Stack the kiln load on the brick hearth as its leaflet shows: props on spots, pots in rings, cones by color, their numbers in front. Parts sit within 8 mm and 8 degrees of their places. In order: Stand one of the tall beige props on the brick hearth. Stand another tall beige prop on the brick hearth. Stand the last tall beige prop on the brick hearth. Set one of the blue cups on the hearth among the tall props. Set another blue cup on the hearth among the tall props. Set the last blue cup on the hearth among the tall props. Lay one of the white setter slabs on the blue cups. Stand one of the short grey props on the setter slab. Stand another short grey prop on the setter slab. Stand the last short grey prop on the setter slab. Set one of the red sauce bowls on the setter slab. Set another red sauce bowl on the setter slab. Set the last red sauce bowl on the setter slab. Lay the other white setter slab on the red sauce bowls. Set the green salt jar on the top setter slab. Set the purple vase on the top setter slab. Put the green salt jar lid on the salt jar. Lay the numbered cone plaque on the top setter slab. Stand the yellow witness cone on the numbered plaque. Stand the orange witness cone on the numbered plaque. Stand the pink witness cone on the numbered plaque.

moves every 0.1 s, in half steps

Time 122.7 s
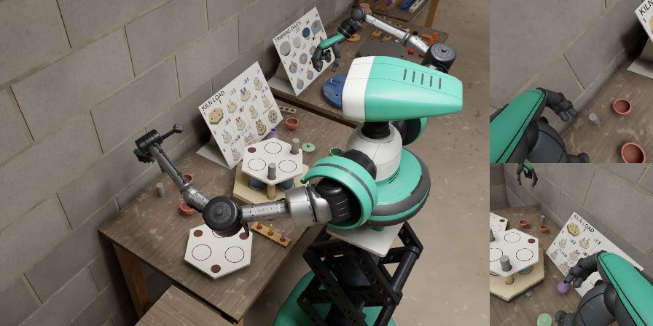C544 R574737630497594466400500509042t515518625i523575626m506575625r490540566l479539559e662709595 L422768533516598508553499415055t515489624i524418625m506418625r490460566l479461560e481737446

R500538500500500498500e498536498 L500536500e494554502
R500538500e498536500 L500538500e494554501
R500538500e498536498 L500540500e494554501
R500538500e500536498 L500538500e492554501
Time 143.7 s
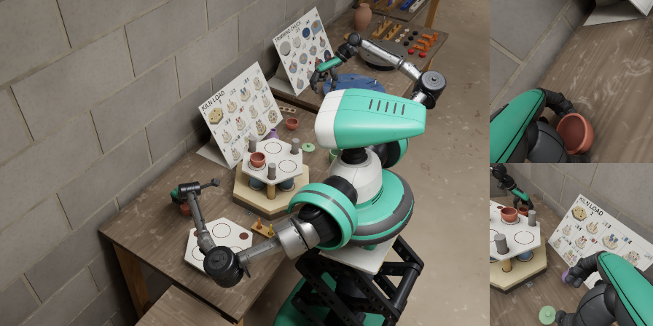C544 R575761630497594466400500509042t515518625i523575626m506575625r490540566l479539559e661735593 L441827536500600500542500409058t515491625i524418626m506418626r490460566l478461559e479777434

Lt500496500i500505500m500506500
Lt500496500i500505500m500506500
Lt500501500i500505500m500501500
Li500501500m500501499
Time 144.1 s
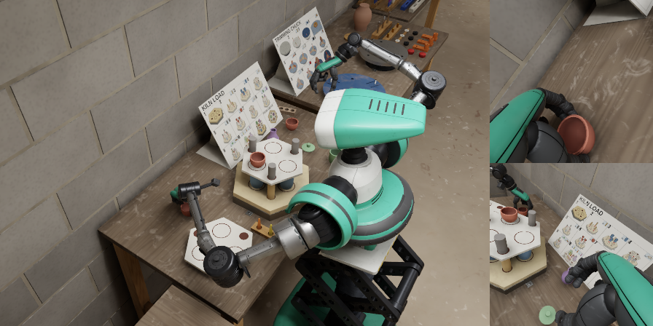C544 R575761630497594466400500509042t515518625i523575626m506575625r490540566l479539559e661735593 L441827536500600500542500409053t515491625i524423626m506422626r490460566l478461559e479777434

Lt500494500i500502500m500503499
Lt501486499i499504499m500506498r500500497l501499498
Lt501483498i499506499m500508498
L500494500l501499497
L502474500t500485498i499508499m500509498r500500497l501500497
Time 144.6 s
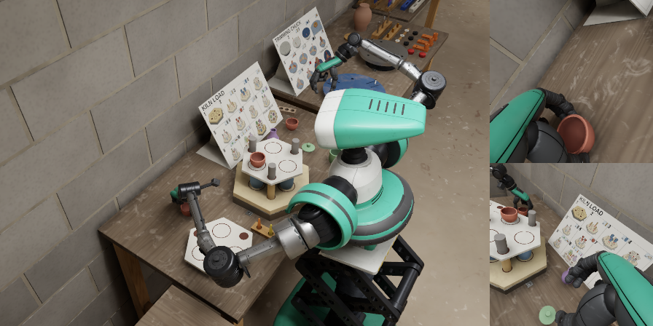C544 R575761630497594466400500509042t515518625i523575626m506575625r490540566l479539559e661735593 L441827536500600499542499409050t516488624i524423625m506422625r490460563l479461557e479777434

L510452505
L532432519r500500497l500500498
L555418532r500499497l500500498
L568406540e484474523
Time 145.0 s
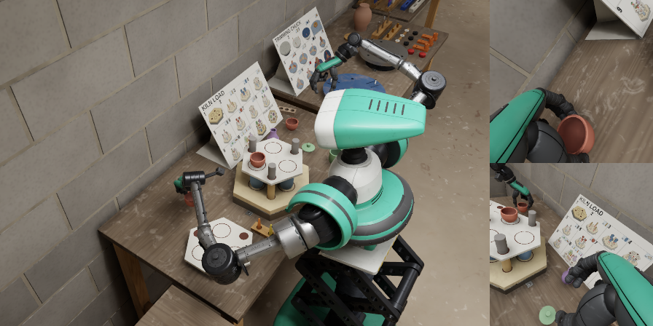C544 R575761630497594466400500509042t515518625i523575626m506575625r490540566l479539559e661735593 L447814540500600500542500409050t515488624i524424625m506423625r490460560l479460554e478774436

L574402542r500499497l500499498
L576400544
L576400544
L578404546r500499499l500499499
